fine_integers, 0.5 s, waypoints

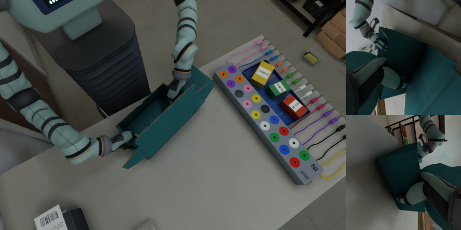R 458 -129 23, 50 19 -85, -6 98 18, 4, tips 11 29 105, 17 45 103, 3 47 103. L 441 98 27, 51 8 -86, -5 100 6, 3, tips 12 -31 104, 17 -47 105, 6 -47 106. Base. Camera 638 -114 697, -26 22 -94, 66 75 0
45806,-12853,2349,-160,26036,2579,394,1131,2930,10454,1664,4492,10327,330,4675,10330,44096,9806,2692,-413,26079,1019,261,1207,-3150,10421,1701,-4674,10451,559,-4667,10611,0,0,0

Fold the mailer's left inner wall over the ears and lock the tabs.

45947,-12814,1460,-366,25840,2888,0,1710,6188,8795,1642,3166,9678,370,4086,10039,41762,11089,9467,-1755,27141,186,4402,1297,-964,10315,1803,-6816,10489,372,-6749,10496,3,4,1
